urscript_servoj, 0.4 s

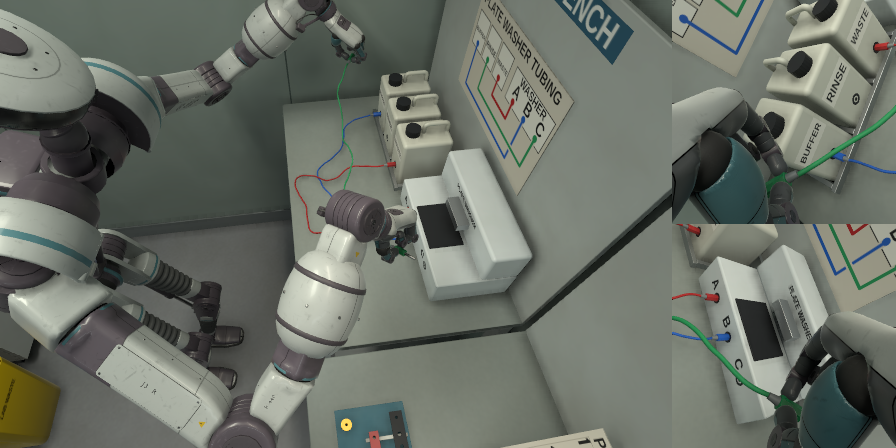R joints 78 31 -46 112 46 -89 4, 730 -57 1107, 23 -22 -95, 68 73 -1, 0, tips 25 43 133, 27 71 136, 9 56 79. L joints 35 57 23 96 61 -87 -38, 628 705 1107, 13 28 -95, -91 41 -1, 0, tips 24 -43 134, 28 -71 136, 9 -56 79. Torso joints 501. Base. Camera 589 -513 1894, -1 56 -83, 100 1 -1
servoj([1.3565, 0.5463, -0.8078, 1.9563, 0.8040, -1.5497, 0.0735]) # right
rq_move(255) # right
set_thumb([0.025, 0.043, 0.133]) # right
set_index([0.027, 0.071, 0.136]) # right
set_middle([0.009, 0.056, 0.079]) # right
servoj([0.6088, 0.9900, 0.4082, 1.6687, 1.0723, -1.5167, -0.6567]) # left
rq_move(255) # left
set_thumb([0.024, -0.043, 0.134]) # left
set_index([0.028, -0.071, 0.136]) # left
set_middle([0.009, -0.056, 0.079]) # left
set_torso([0.501])
set_base([0.000, 0.000, 0.0000])

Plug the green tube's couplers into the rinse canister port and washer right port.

servoj([1.2276, 0.5327, -0.8737, 1.8982, 0.6985, -1.3741, 0.0242]) # right
set_thumb([0.027, 0.059, 0.126]) # right
set_index([0.030, 0.056, 0.126]) # right
servoj([0.5082, 0.9145, 0.4415, 1.5914, 1.0438, -1.3997, -0.7832]) # left
set_thumb([0.027, -0.058, 0.126]) # left
set_index([0.031, -0.054, 0.125]) # left
set_base([0.000, 0.000, 0.0001])
